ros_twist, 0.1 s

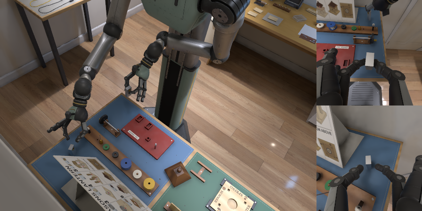R 639 -51 888, 66 34 -67, 46 -89 0, 27, tips 0 -23 145, 23 103 129, 0 22 147, -23 103 129. L 296 -32 950, 73 -4 -68, -4 -100 1, 9, tips 0 15 144, 23 -81 144, 0 -12 146, -23 -81 144. Base. Camera 845 508 1847, -51 -33 -79, -64 76 9

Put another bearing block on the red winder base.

right_twist: {linear: {x: 0.000, y: 0.000, z: 0.000}, angular: {x: 0.00, y: 0.00, z: 0.00}}
right_gripper: {position: 0.027}
right_thumb: {thumb_x: 0.000, thumb_y: 0.000, thumb_z: 0.000}
right_index: {index_x: 0.000, index_y: 0.000, index_z: 0.000}
right_middle: {middle_x: 0.000, middle_y: 0.000, middle_z: 0.000}
right_ring: {ring_x: 0.000, ring_y: 0.000, ring_z: 0.000}
left_twist: {linear: {x: -0.020, y: 0.016, z: 0.029}, angular: {x: 0.00, y: -0.03, z: 0.06}}
left_gripper: {position: 0.000}
left_thumb: {thumb_x: 0.000, thumb_y: 0.000, thumb_z: 0.000}
left_index: {index_x: 0.000, index_y: 0.000, index_z: 0.000}
left_middle: {middle_x: 0.000, middle_y: 0.000, middle_z: 0.000}
left_ring: {ring_x: 0.000, ring_y: 0.000, ring_z: 0.000}
cmd_vel: {linear: {x: 0.000, y: 0.000}, angular: {z: 0.00}}
